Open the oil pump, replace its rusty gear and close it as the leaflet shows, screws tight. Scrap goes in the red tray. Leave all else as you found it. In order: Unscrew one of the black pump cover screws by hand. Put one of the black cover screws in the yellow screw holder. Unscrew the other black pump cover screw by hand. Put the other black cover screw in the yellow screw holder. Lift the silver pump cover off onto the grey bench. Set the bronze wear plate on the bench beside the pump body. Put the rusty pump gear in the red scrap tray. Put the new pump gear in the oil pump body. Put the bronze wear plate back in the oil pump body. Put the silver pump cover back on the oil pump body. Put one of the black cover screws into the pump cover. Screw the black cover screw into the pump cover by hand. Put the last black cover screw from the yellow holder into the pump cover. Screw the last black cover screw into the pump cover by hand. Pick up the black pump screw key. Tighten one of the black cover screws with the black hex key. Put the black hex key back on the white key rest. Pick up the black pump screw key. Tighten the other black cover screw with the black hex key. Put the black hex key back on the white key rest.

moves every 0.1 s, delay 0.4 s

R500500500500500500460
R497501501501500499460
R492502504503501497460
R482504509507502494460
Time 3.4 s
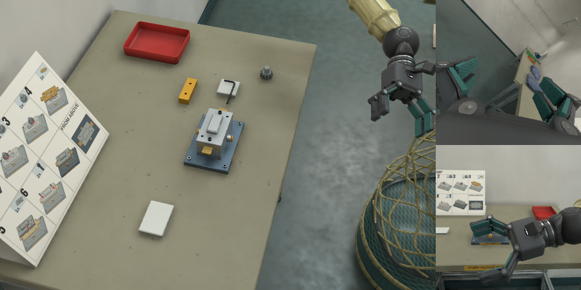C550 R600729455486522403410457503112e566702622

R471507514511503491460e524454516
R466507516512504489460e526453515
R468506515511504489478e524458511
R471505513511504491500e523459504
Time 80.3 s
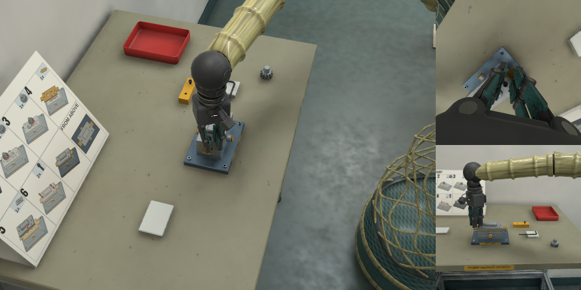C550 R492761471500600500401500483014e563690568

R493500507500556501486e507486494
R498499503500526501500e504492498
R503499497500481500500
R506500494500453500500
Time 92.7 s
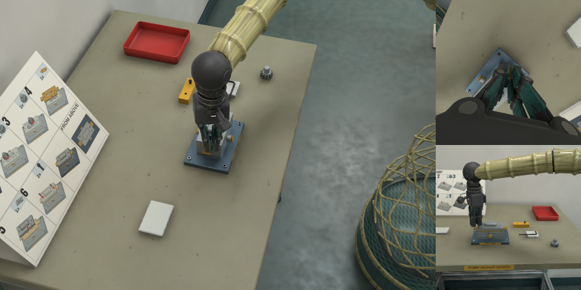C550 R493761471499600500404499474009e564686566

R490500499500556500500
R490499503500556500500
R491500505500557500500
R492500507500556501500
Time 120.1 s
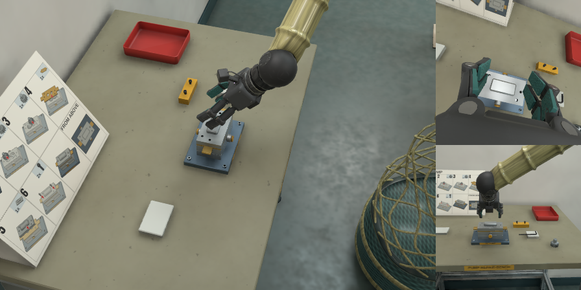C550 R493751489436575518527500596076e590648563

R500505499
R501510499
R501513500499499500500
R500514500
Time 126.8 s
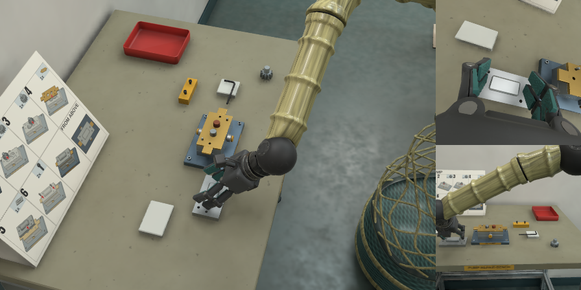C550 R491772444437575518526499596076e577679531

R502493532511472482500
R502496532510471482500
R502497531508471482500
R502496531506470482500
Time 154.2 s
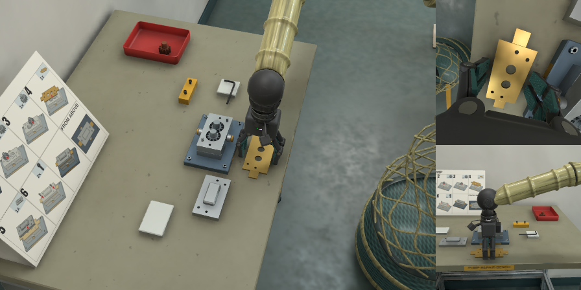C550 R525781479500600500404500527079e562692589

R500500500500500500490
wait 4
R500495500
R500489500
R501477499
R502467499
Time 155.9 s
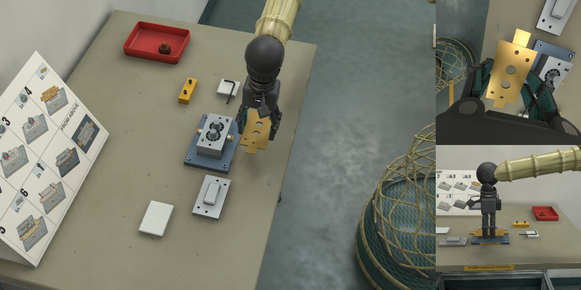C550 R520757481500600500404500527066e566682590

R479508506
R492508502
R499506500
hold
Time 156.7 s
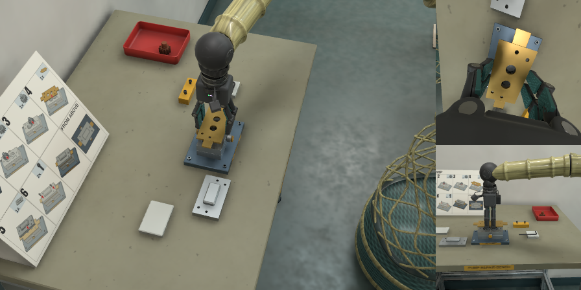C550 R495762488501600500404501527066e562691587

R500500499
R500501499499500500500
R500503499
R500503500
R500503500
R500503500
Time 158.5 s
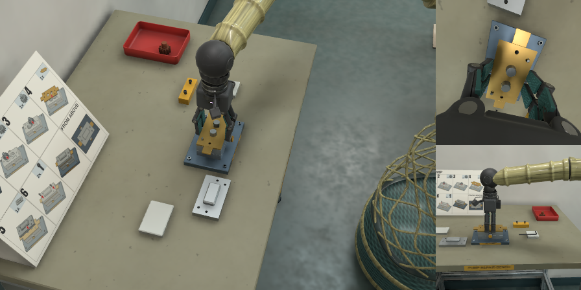C550 R495767488500600499404500527066e561694587

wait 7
R500500500500500500514
hold
hold
hold
R501499500
R501495500
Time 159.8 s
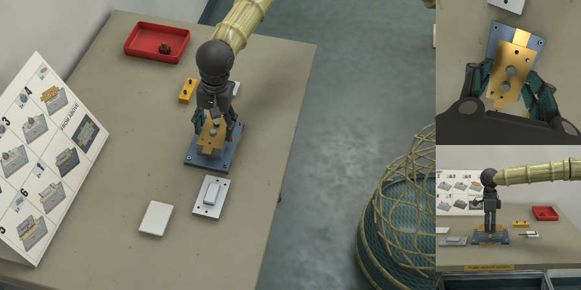C550 R495767488500600499404500527077e561694587

R500490498500502501496
R499485490500509504500
R499482482501517508500
R498484475501525511500
R498489470500530514500
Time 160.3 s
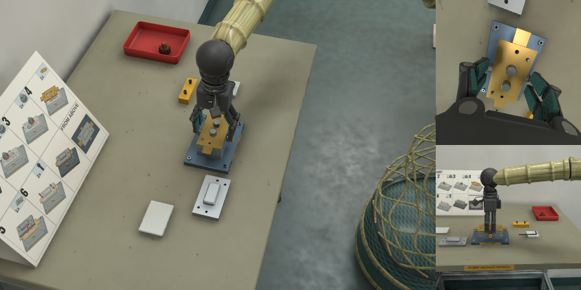C550 R495767488500600499404501526080e561694588

R498494469498531516500
R498496469497530516500
R498497469495530516500
R498499468493530517500
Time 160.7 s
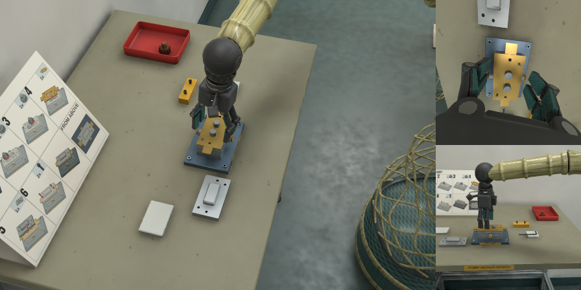C550 R494760481490599501413491549076e564686581

R498500468492530518500
R498501469491529518500
R498503469490528518500
R498507469488527519500
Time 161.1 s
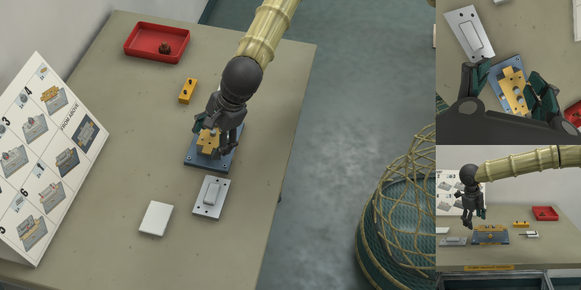C550 R493758468469595506449477583076e568678566

R498512471488524518500
R499514475489520516500
R500514485493512510500
R500511495
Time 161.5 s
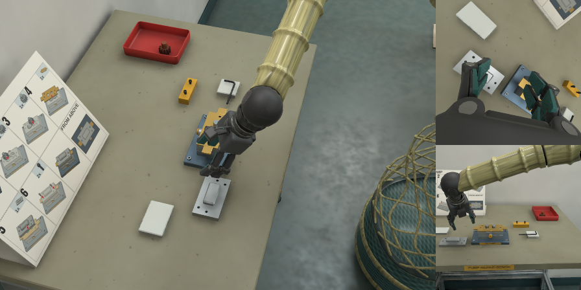C550 R492759454449585513496482598076e574673548

R499506501
R500503501
hold
hold
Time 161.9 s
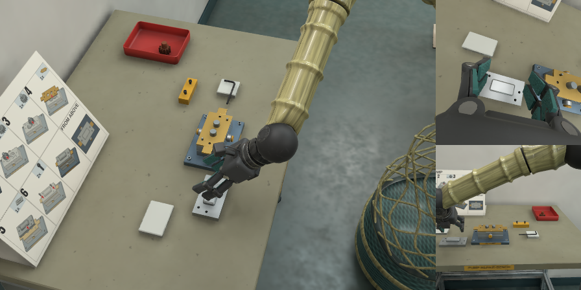C550 R491764444437575518527500596076e579675532

hold
hold
R500501500
R500505501
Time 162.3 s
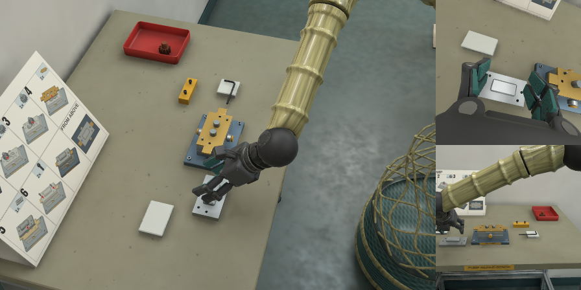C550 R491766444436575518527500596076e579676532

R500510501
R501514501
R501515500
R501512500
R500508500
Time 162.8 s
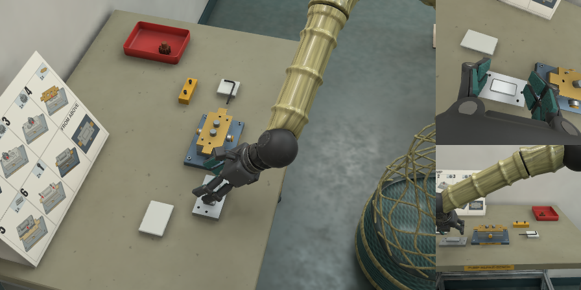C550 R491768444436575518527500596076e578676532

R500504500
R501502500
R501501500
hold
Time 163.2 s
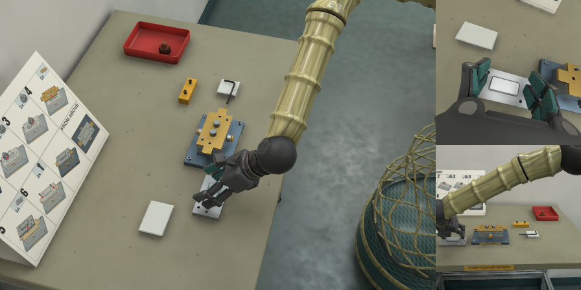C550 R491773445436575518527500596076e577679531

R500500500500501500460
R500500499500501500460
R500500499500500500460
R500500500500499500490
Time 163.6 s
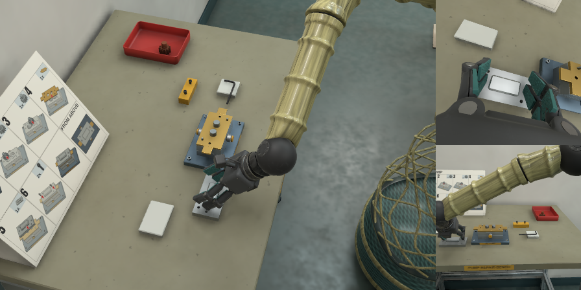C550 R491774445436575518527500596076e577679531

R500500500500500500490
R500500500500500500490
hold
hold
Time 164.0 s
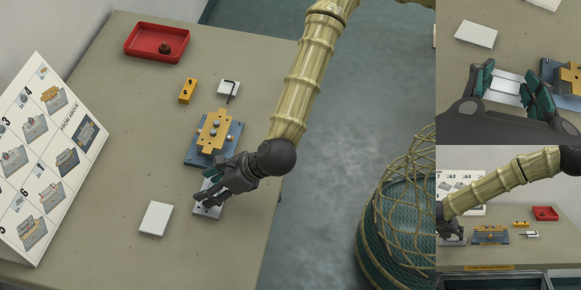C550 R491774444436575518527500596062e577680531

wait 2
R500495500
R500489501
R501477504
R501466507e508479509
R501455513
R501449518
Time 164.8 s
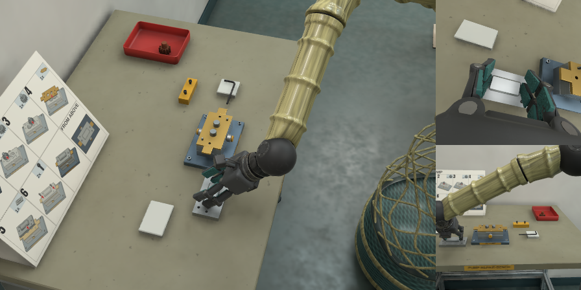C550 R491774444436575518527500596062e577679531

R501448525
R501453533
R501468544
R502485554
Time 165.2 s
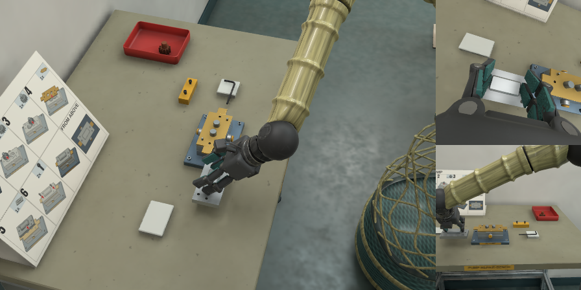C550 R491761447436575518527500596062e580671535

R502503557
R502516554500500500500
R502523543
R502524533
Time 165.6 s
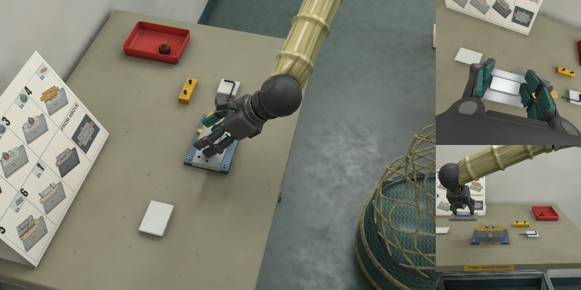C550 R492742462436575518527500596062e583658550

R502519518
R501512507
R501506500
R501503499
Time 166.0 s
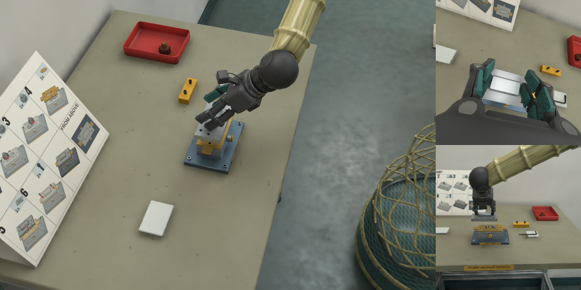C550 R493747484435574517526501596062e584654569

hold
hold
hold
hold
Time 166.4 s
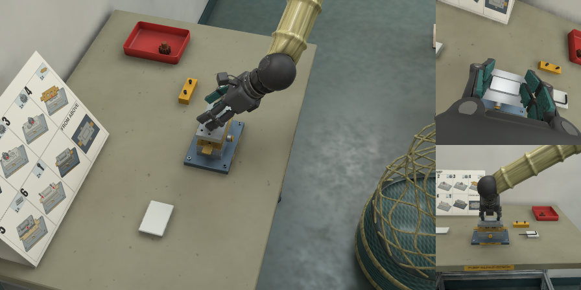C550 R493754489436575517527500596062e582655571

R500499500
R500500500
R501502500
R501503499
R501504499
R500504500
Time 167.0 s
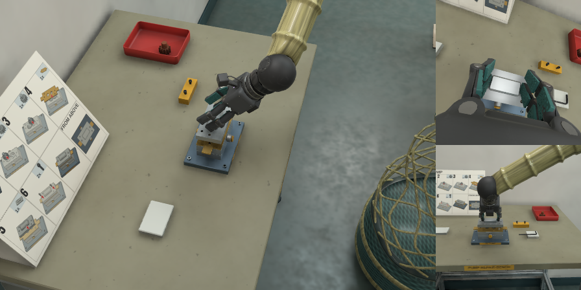C550 R493755489436575517527500596062e582655571

R500504500
R501504500
R501504500
R500504500
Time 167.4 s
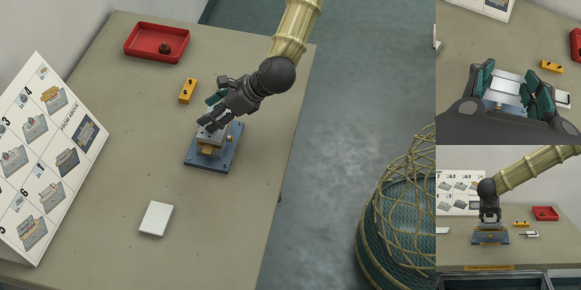C550 R493756489436575517527500596062e582656571

R500504500
hold
R500503500
hold
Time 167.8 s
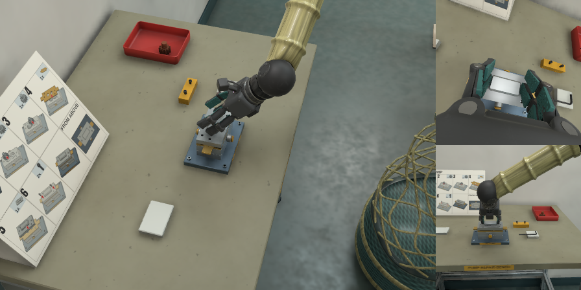C550 R493758489436575517527500596062e581657570

hold
R500499500
hold
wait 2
R500500500500500500514
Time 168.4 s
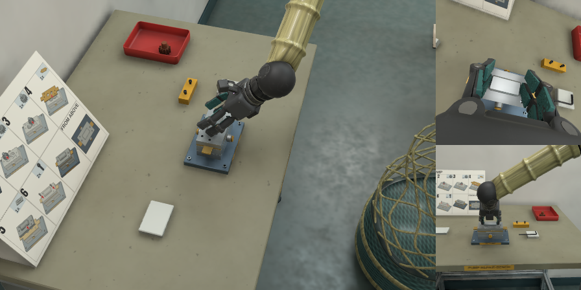C550 R493759489436575518527500596062e581657570

hold
hold
hold
R500499500
R500495500
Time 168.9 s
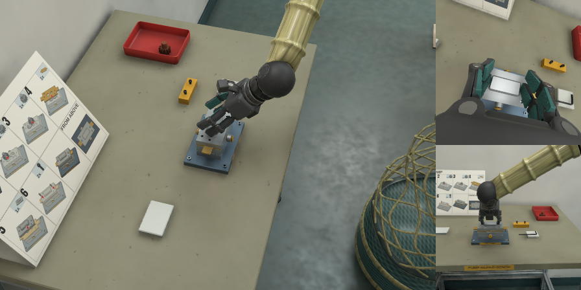C550 R493759489436575518527500596071e581657570

R499490504501499498460
R497485513502496493460
R493484525502493487460
R488489546504489480463
R483498566506485476500
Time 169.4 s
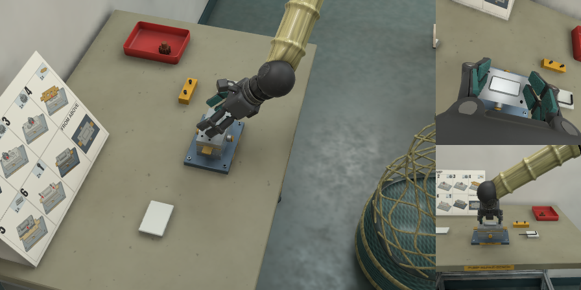C550 R493758489436575518527500596076e581657570

R481506569504481473500
R483503556502479473500
R485512548500479475500
R486523544498481478500
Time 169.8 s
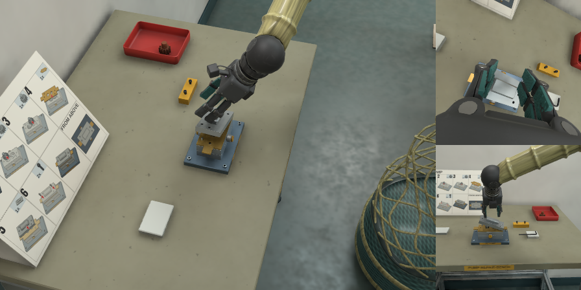C550 R490750495448585512516495599043e580658584

R487531538498485482500
R492530527499490488500
R498521512499495494500
R500512503
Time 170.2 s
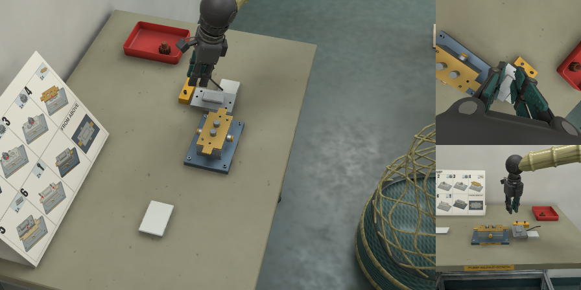C550 R483753522481598504483493598021e573674607

R500506500
R500504500
hold
hold
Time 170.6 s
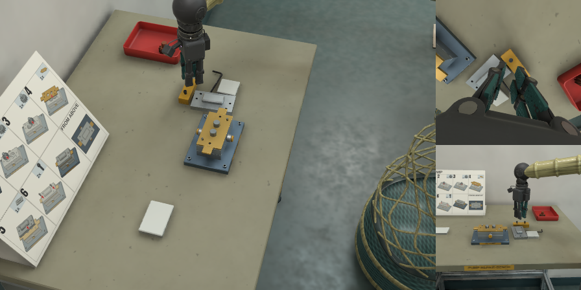C550 R479765534500600499467501594021e568687612

hold
hold
R500504499
R499509498501500500500
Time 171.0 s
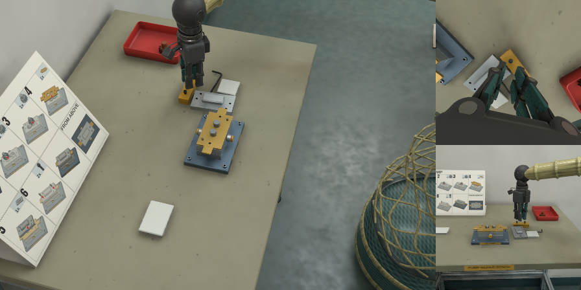C550 R479767534500600499467501594021e568688612

R499512498
R499511499
R500509500
R500507500
hold
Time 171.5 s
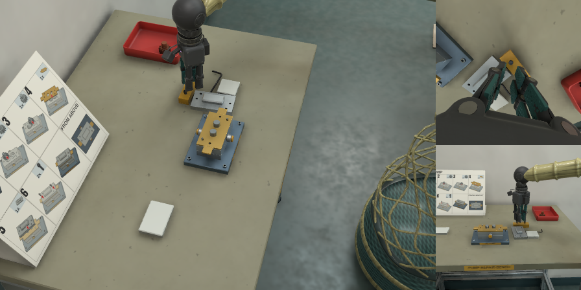C550 R478769534500600500467500594021e567689611

R500502499
R500500500500500501479
R500500500
hold
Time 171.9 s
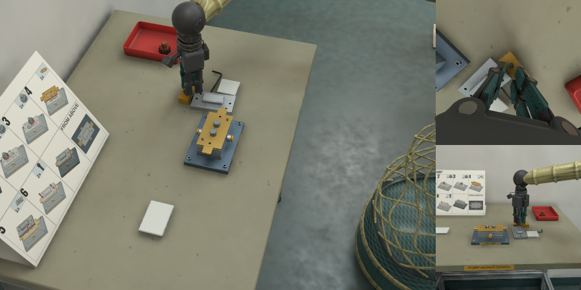C550 R478773534500600500467500594021e566691611

hold
hold
hold
R501499500
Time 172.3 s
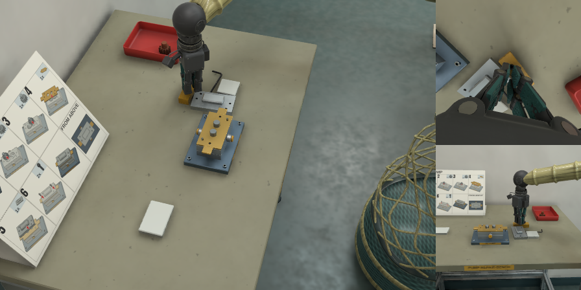C550 R478773534499600500467500594008e566691611

R502498500
R502495500
R501491500
R500489500
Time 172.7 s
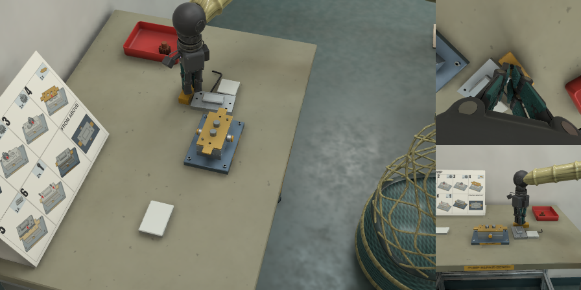C550 R478773534499600500467499594008e566691611

R500488499500501500500
R501482496500503500500
R502473491500505500500
R505461483500510499500
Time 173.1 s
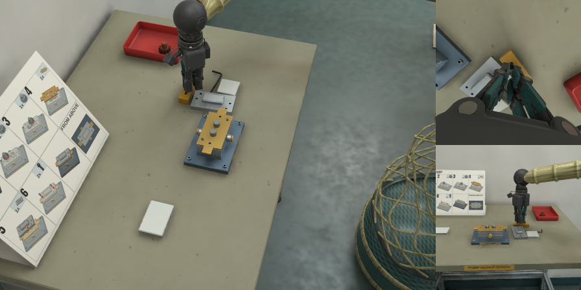C550 R479771534499600500467499594008e567690612

R507453476500515499500
R508451467500519500500
R510454460501524500500
R512467451501530500500
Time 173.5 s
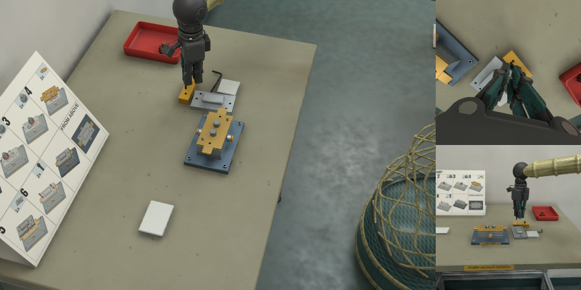C550 R479761532500600500473500596008e568686610

R514480444500535500500
R515495440500538500500
R515504440500538501500
R515514441500537501500
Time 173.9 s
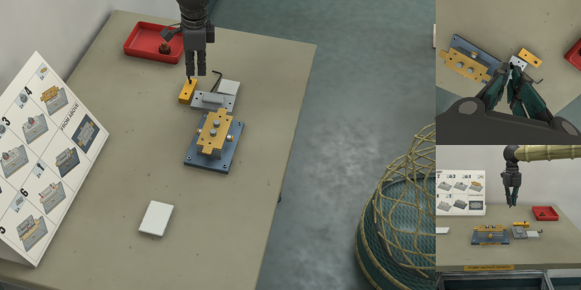C550 R483741516500600501505499600008e571676599

R515522444499535501500
R512527453499530500500
R509527463499524500500
R506522479500514500500
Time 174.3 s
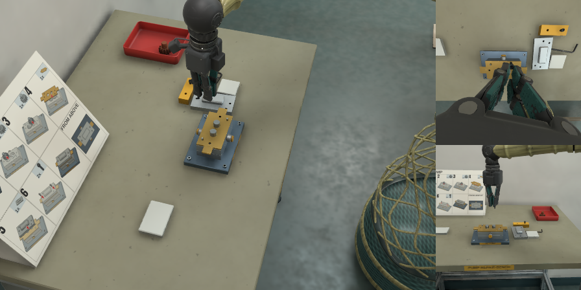C550 R490740491500600501558499581008e572670579

R503514491500506501500
R501507499
R500504500
hold
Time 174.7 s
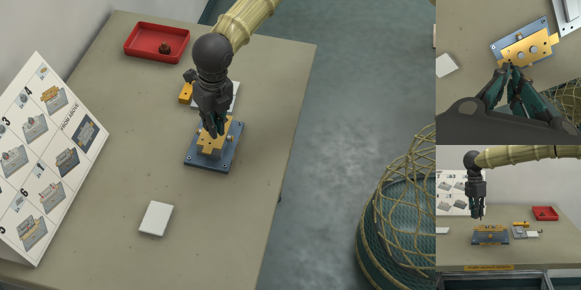C550 R494751472501600501586499551008e572672561

hold
hold
hold
hold
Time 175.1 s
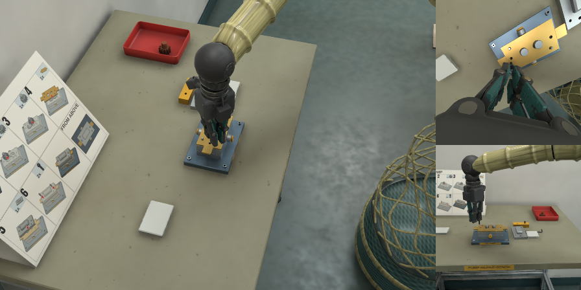C550 R495754470500600500587500549008e572673559

R500500501
R499501502
R499501503
R498502504
R498502504
R499504502
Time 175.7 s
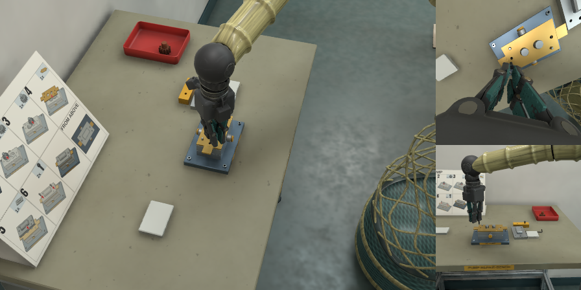C550 R495754471500600501587500549008e572674559

R500505501
R501505500
R501505500
R501505500
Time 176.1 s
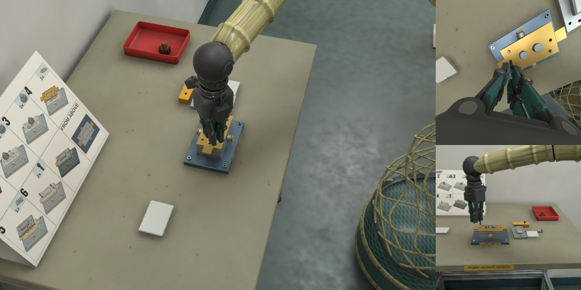C550 R494755472500600501587500549008e571674561

R500505499
R500505499
R501505499
R501504500
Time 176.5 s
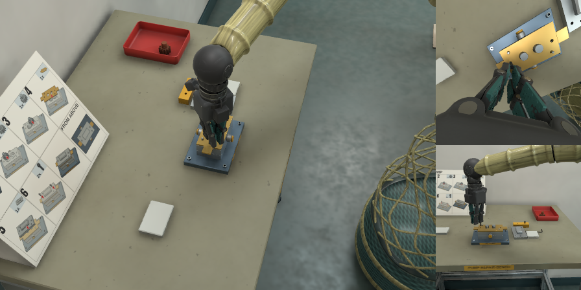C550 R494757472500600501587500549008e571675561

R500504500
hold
R501499500
hold
